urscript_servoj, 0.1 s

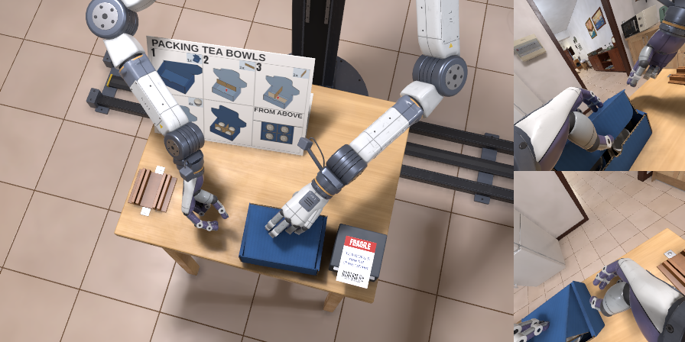R joints 62 46 -87 85 44 -35 133, 666 -190 113, 33 74 -58, 61 -64 -47, 21, tips 15 29 124, 24 65 126, 6 65 125, -10 40 66, -22 39 60. L joints 40 16 -52 75 45 -32 9, 653 -38 119, 19 -41 -89, -79 48 -38, 57, tips 16 -10 125, 24 -83 126, 6 -81 125, -10 -40 65, -22 -39 59. Torso joints 795. Base. Camera 1000 18 1478, -32 -9 -94, -12 99 -5
servoj([1.0771, 0.8018, -1.5253, 1.4806, 0.7674, -0.6070, 2.3166]) # right
rq_move(200) # right
set_thumb([0.015, 0.029, 0.124]) # right
set_index([0.024, 0.065, 0.126]) # right
set_middle([0.006, 0.065, 0.125]) # right
set_ring([-0.010, 0.040, 0.066]) # right
set_little([-0.022, 0.039, 0.060]) # right
servoj([0.7055, 0.2813, -0.9030, 1.3139, 0.7869, -0.5509, 0.1634]) # left
rq_move(103) # left
set_thumb([0.016, -0.010, 0.125]) # left
set_index([0.024, -0.083, 0.126]) # left
set_middle([0.006, -0.081, 0.125]) # left
set_ring([-0.010, -0.040, 0.065]) # left
set_little([-0.022, -0.039, 0.059]) # left
set_torso([0.795])
set_base([0.000, 0.000, 0.0000])

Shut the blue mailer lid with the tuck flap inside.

servoj([1.0775, 0.7998, -1.5261, 1.4770, 0.7699, -0.6060, 2.3147]) # right
rq_move(201) # right
set_thumb([0.014, 0.029, 0.125]) # right
set_index([0.023, 0.065, 0.125]) # right
set_middle([0.006, 0.064, 0.125]) # right
set_little([-0.021, 0.039, 0.059]) # right
servoj([0.6624, 0.2811, -0.8955, 1.3274, 0.7193, -0.4785, 0.1535]) # left
rq_move(111) # left
set_thumb([0.014, -0.012, 0.124]) # left
set_index([0.024, -0.081, 0.126]) # left
set_ring([-0.010, -0.040, 0.064]) # left
set_little([-0.021, -0.039, 0.059]) # left
set_base([0.000, 0.000, 0.0001])
